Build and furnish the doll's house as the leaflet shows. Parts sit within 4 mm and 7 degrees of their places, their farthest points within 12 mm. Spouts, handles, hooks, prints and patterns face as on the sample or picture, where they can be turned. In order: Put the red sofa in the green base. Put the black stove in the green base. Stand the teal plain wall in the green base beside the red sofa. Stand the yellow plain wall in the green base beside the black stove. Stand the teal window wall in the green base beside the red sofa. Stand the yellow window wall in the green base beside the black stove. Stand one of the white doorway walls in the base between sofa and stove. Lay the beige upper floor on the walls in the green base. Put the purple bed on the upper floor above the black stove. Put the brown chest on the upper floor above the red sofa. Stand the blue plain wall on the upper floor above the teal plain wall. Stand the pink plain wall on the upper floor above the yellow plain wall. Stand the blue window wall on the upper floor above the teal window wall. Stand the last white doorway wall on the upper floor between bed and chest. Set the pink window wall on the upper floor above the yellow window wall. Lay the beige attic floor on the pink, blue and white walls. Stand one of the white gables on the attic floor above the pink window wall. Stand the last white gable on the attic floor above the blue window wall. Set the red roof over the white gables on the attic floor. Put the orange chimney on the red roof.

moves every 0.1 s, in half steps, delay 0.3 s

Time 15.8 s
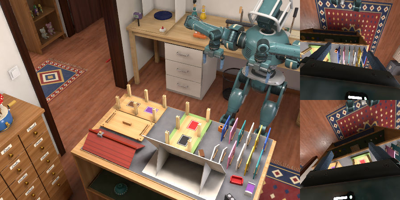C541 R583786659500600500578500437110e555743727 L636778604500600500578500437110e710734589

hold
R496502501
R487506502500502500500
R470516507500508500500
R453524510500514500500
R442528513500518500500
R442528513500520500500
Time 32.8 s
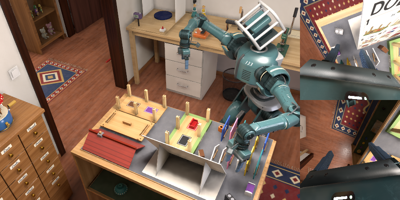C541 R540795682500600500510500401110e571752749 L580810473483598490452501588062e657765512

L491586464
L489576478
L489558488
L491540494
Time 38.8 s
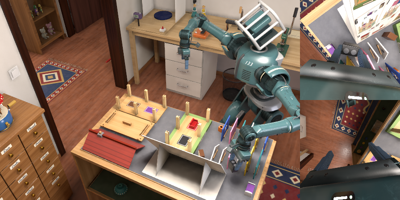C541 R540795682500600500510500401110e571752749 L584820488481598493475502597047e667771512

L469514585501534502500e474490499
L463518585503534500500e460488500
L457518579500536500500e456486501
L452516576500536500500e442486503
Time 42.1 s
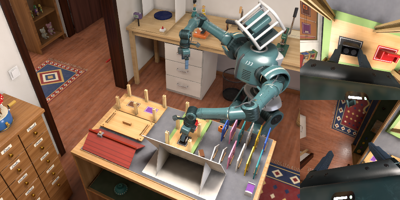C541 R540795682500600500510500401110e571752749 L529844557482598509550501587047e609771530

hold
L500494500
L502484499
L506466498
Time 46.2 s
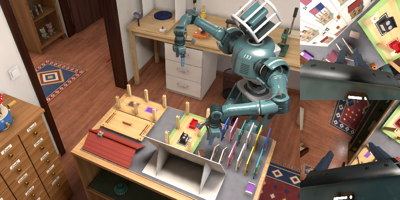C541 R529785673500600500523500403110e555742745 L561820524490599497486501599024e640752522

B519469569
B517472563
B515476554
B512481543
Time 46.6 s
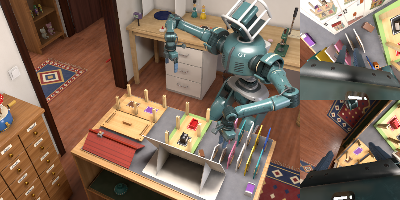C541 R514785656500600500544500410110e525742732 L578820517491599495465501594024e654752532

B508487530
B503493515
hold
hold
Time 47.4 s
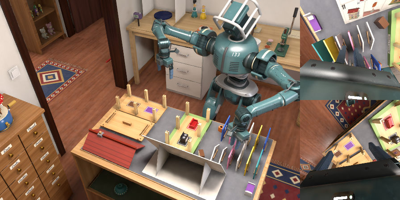C541 R505785641500600500558500419110e499742715 L591820514492599494450501587024e666752543

L509500496
L523498490500496500500
L538496484502488499500
L550498480502480496500
L556498475504472495500
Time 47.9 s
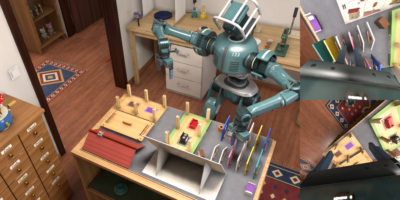C541 R505785641500600500558500419110e499742715 L592820514492599494450502587024e666752543

L556496475505468496500
L558496477505466496500
L558498477504468495500
L558500477505468494500
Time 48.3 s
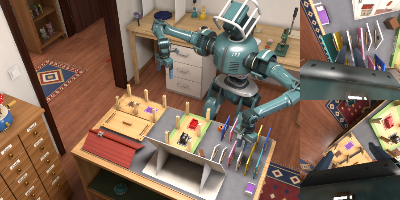C541 R505785641500600500558500419110e499742715 L602819510495600494438501579024e672753545

L552506479506470495500
L541520485503478498500
L529534489502486499500
L515534494502492499500
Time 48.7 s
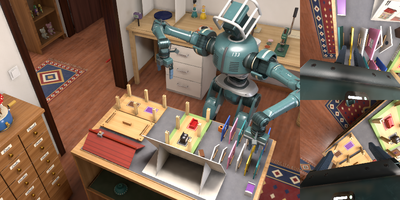C541 R505785641500600500558500419110e499742715 L615819505499600497421501561024e679754546

L505526496
L500516500
hold
hold
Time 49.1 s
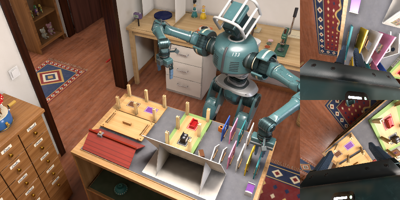C541 R505785641500600500558500419110e499742715 L621824502501600499414501551024e681757547

hold
L504510499e500498500
L507526500e504502502
L507542500e499510498
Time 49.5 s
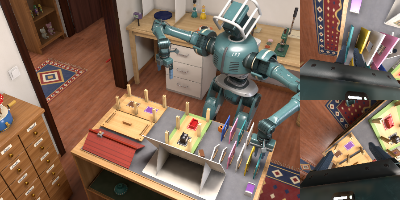C541 R505785641500600500558500419110e499742715 L621826502501600499414501550024e681757547

L504550499e496510498
L502542499
L500526500
L500512500
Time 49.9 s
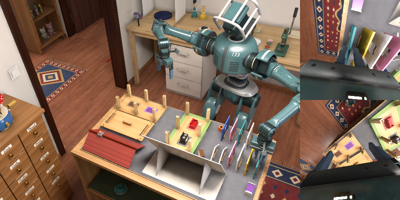C541 R505785641500600500558500419110e499742715 L623833502501600499414501551024e681758547

hold
hold
L500500500500500500476
hold
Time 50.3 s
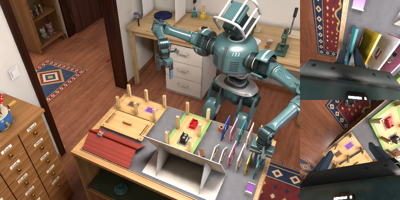C541 R505785641500600500558500419110e499742715 L623838502501600499414501551024e680760546

hold
hold
hold
hold
L500498500
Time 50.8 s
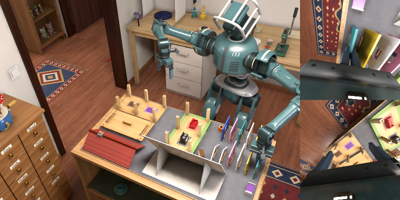C541 R505785641500600500558500419110e499742715 L623838502501600499414501551006e680760546

L500488500
L500472500
L500452503
L496432505
L490414510
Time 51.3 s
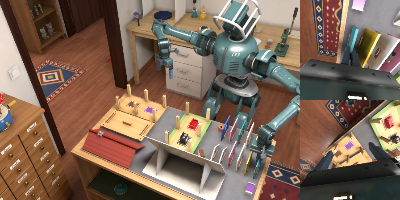C541 R505785641500600500558500419110e499742715 L623836502501600499414501551005e680759546

L483404520
L469406535
L457414547e486464501
L446430558
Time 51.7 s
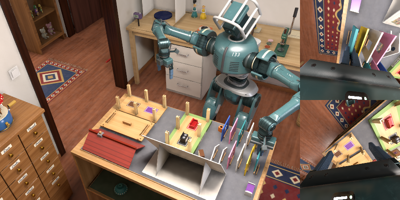C541 R505785641500600500558500419110e499742715 L621820504501600499414501551005e682756547

L436448568
L429468573
L427480577
L426490578
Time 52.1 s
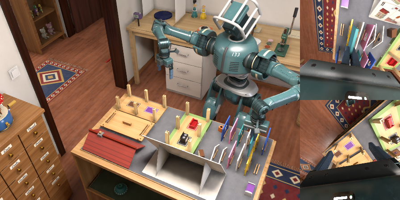C541 R505785641500600500558500419110e499742715 L611803514501600499414501550005e680749548

L424494579e442474496
L424494579
L424494579
L426496578
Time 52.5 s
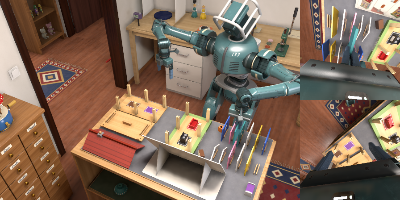C541 R505785641500600500558500419110e499742715 L595799531501600499414501550005e670745546

L426496578
L423494577e420476512
L423494577
L425494576
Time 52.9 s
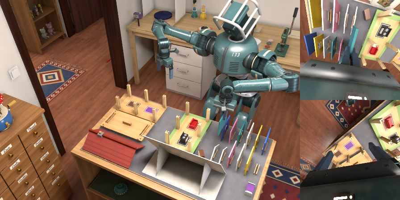C541 R505785641500600500558500419110e499742715 L578798549501600499414501550005e655740546

L426494578
L424494579
L423494577
L425496576
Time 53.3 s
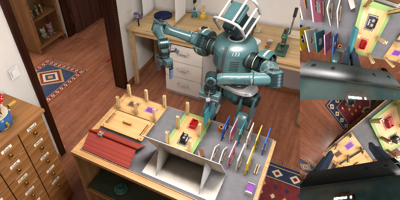C541 R505785641500600500558500419110e499742715 L561797566500600499414501550005e637736549

L425500576
L428504574e423500555
L435510566e433502555
L450516550
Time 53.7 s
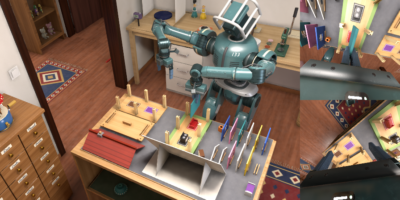C541 R505785641500600500558500419110e499742715 L544796583500600500414500550005e618734558

L467520532
L482522516
L495522506
L498514501
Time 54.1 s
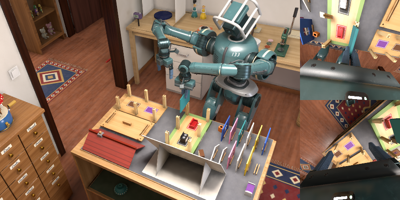C541 R505785641500600500558500419110e499742715 L532799596500600500414500550005e603735569

hold
L500500500500502500500
hold
hold
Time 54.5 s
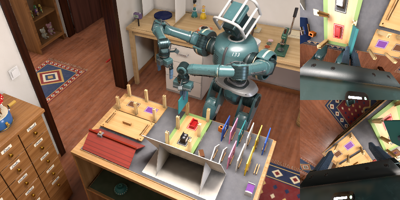C541 R505785641500600500558500419110e499742715 L530802597500600500414500550005e600738570

hold
L500502500
L500504500500498500500
L499506498
L499508498
L499510498
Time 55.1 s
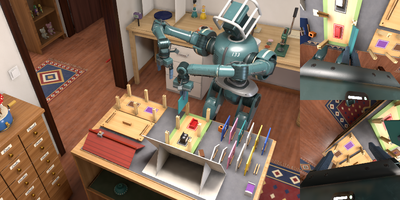C541 R505785641500600500558500419110e499742715 L530803597500600500414500551005e600738570

L499510498
L499510498
L500510500
L500508500
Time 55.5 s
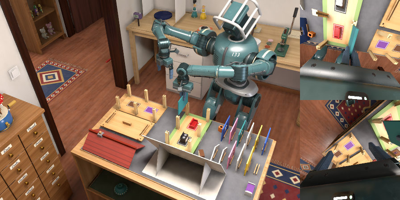C541 R505785641500600500558500419110e499742715 L530804597500600500414500550005e600739570

L500506500
hold
hold
hold
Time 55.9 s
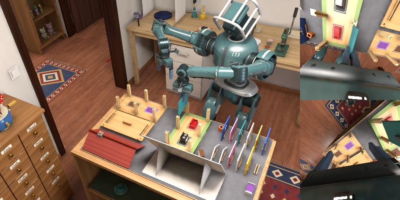C541 R505785641500600500558500419110e499742715 L530806597500600499414500550005e600740570

L500510500
L500522500
L500542500
L500558500500498500500
L500570500
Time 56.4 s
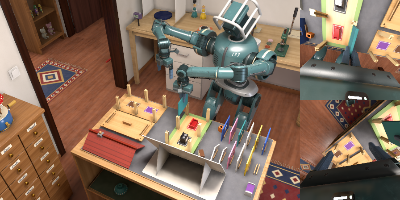C541 R505785641500600500558500419110e499742715 L530808597500600499414500550005e599740570

L499572498
L499564498
L500552500
L500534500
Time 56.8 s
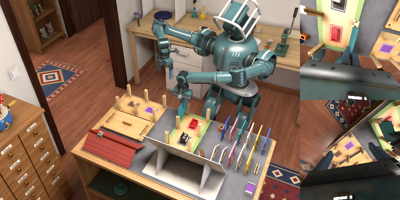C541 R505785641500600500558500419110e499742715 L530819597500600500413500550005e598746569

L500520500
hold
hold
hold
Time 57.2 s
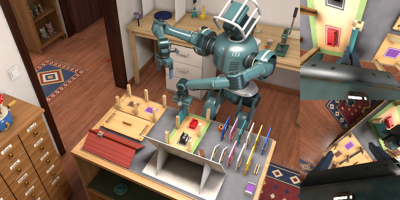C541 R505785641500600500558500419110e499742715 L530831597500600500413500550005e596752569

L500500500500500500519
hold
hold
hold
